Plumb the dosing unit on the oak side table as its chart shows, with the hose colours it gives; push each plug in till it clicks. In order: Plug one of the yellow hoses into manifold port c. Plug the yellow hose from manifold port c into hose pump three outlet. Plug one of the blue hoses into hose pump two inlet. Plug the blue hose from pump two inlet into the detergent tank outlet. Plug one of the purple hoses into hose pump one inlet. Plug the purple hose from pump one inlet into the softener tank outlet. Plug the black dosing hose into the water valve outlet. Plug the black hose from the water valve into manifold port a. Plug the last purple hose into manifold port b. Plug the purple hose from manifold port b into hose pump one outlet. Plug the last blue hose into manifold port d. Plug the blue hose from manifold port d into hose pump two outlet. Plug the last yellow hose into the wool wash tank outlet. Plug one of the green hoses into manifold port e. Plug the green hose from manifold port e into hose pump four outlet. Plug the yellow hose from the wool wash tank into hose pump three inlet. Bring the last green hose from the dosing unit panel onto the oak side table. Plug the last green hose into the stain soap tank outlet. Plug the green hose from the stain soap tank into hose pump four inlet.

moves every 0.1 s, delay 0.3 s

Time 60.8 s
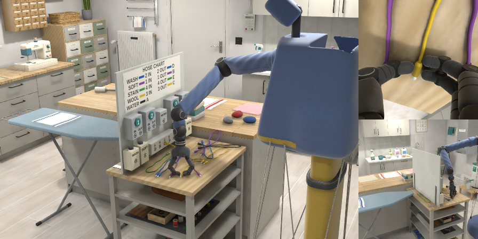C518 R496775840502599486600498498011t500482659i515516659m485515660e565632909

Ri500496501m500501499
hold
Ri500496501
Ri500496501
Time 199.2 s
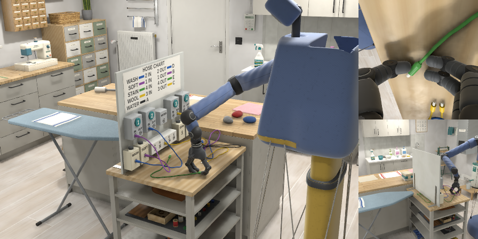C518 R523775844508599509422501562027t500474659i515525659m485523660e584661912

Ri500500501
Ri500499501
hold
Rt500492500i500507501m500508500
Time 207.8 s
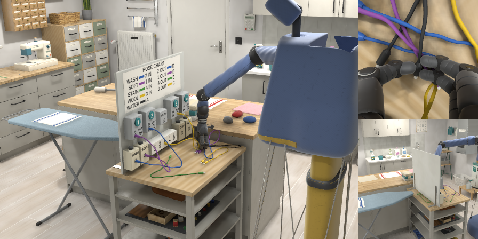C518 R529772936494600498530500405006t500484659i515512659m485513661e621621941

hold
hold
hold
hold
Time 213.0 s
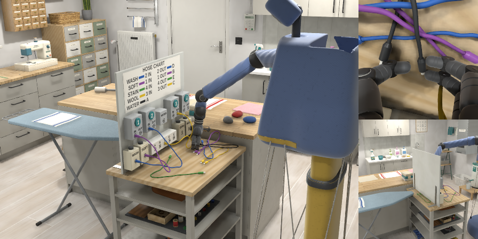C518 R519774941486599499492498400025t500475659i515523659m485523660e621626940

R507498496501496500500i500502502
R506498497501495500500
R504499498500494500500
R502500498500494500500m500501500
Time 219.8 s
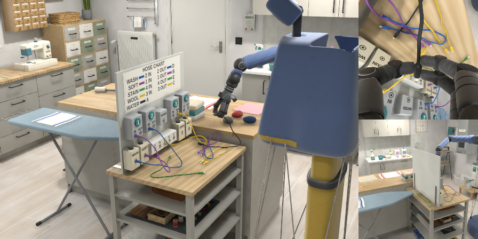C518 R556710933453587486530501405006t500484658i515511661m485514660e703603939

R500445495499495499500
R498445495499496499500
R498445495500496499500
R498445494500495499500
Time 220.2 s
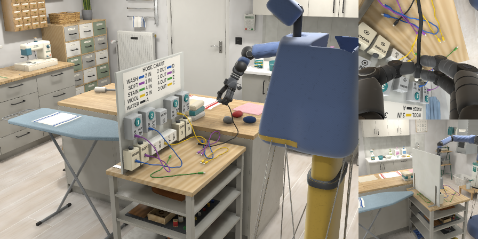C518 R560688931450585482536501407006t500484658i515511661m485514660e710601936

R498444494500495499500
R498443495499496499500e492488503
R498444495499496499500e490487504
R498441495500495499500e488486505
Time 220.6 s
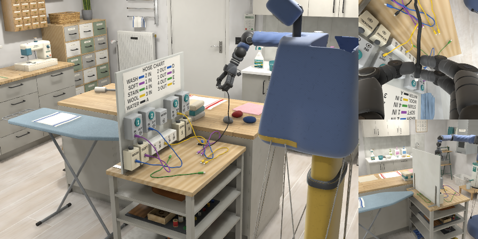C518 R560665929451585479541501409006t500484658i515511661m485514660e709598936

R498445494500495499500e487486505
R498457495e489489504
R499469496499498499500e491490502
R499483497
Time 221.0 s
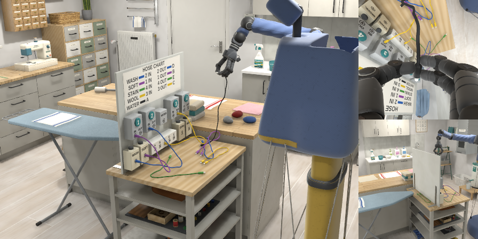C518 R559642927453585476547501412006t500484658i515511661m485514660e704592938

R500493498500499500500
hold
hold
R500498498
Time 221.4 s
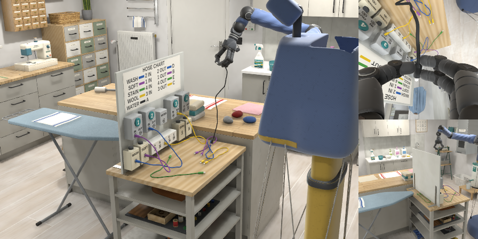C518 R559631926454585474549500413006t500484658i515511661m485514660e702589938

hold
hold
hold
hold
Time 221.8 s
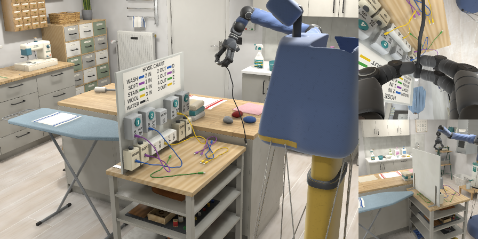C518 R559632926454585474549500413006t500484658i515511661m485514660e702589938

hold
hold
hold
hold
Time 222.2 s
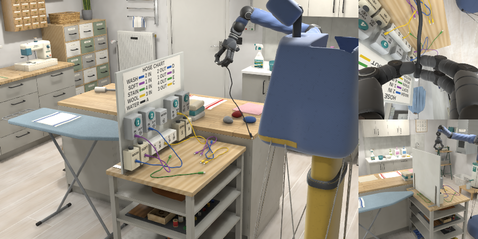C518 R559632926454585474549500413006t500484658i515511661m485514660e702589938

hold
hold
hold
hold
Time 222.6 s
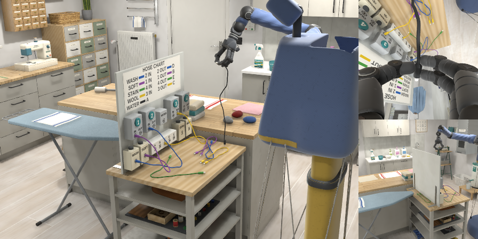C518 R559632926454585474549500413006t500484658i515511661m485514660e702589938

hold
hold
hold
hold
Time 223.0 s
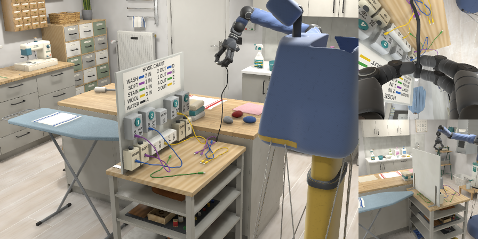C518 R559632926454585474549500413006t500484658i515511661m485514660e702589938

hold
hold
hold
hold
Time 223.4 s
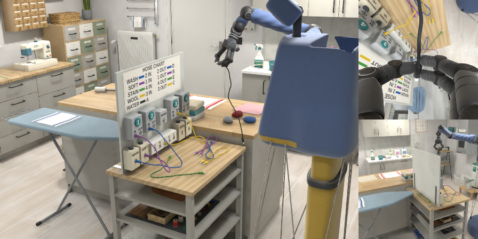C518 R559632926454585474549500413006t500484658i515511661m485514660e702589938

hold
hold
hold
hold
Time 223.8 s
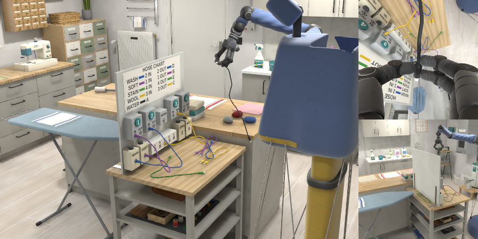C518 R559632926454585474549500413006t500484658i515511661m485514660e702589938

hold
hold
hold
hold
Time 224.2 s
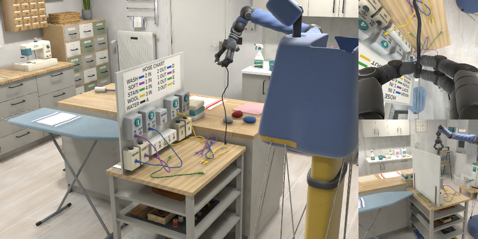C518 R559632926454585474549500413006t500484658i515511661m485514660e702589938

hold
hold
hold
hold
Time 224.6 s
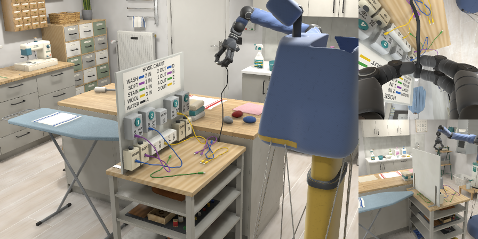C518 R559632926454585474549500413006t500484658i515511661m485514660e702589938

hold
hold
hold
hold
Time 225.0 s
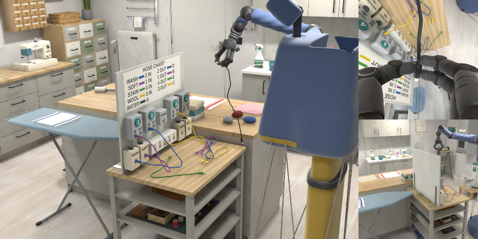C518 R559632926454585474549500413006t500484658i515511661m485514660e702589938

hold
hold
hold
hold
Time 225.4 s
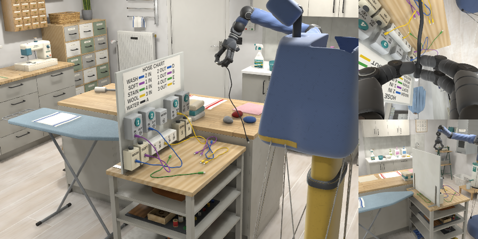C518 R559632926454585474549500413006t500484658i515511661m485514660e702589938

hold
hold
hold
hold
